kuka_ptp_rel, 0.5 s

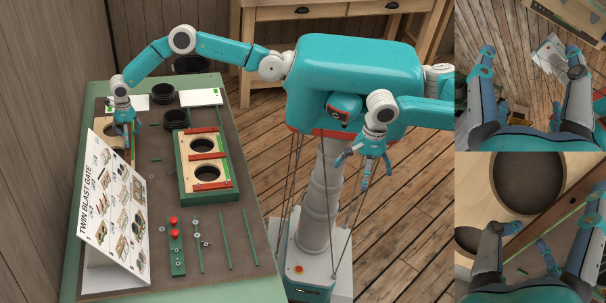R joints 22 108 -89 63 -28 50 6, 134 -806 54, 0 0 -100, -34 94 0, 35, tips 0 -25 123, 96 0 109, 0 24 123, -94 0 110. L joints 102 32 -68 90 -75 97 -9, 418 27 295, 0 0 -100, 0 -100 0, 126, tips 0 73 123, 73 0 123, 0 -73 123, -73 0 123. Torso joints 483. Base. Camera 1358 -202 1135, -74 -12 -67, -19 98 2

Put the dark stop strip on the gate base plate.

R: PTP_REL {A1 -0.09, A2 -0.53, A3 0.00, A4 -0.39, A5 0.05, A6 -0.15, A7 -0.02}
R: GRIP(26.9)
R: SET_thumb({thumb_x 0.0, thumb_y 4.9, thumb_z -0.1})
R: SET_middle({middle_x 0.0, middle_y -4.5, middle_z 0.2})
L: PTP_REL {A1 0.03, A2 -0.07, A3 -0.01, A4 -0.08, A5 0.00, A6 0.02, A7 0.00}
